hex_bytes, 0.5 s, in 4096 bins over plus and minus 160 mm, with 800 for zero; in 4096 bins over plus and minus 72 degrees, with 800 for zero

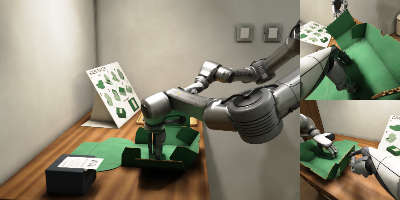R 156 352 1294, 0 84 -54, -100 0 -1, 0, tips 27 86 102, 31 119 131, 6 44 71, -11 41 63. L 27 445 1088, -1 100 1, 1 1 -100, 77, tips 11 -5 134, 25 -99 135, 7 -97 135, -11 -100 132. Base. Camera 463, 0 22 98, 100 1 0

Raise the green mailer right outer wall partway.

65F7B76B0837753797FFF8008008008008008008008008008008008008027FE7FF80080080038A80080C8008008008007F77E3803800800800800800800
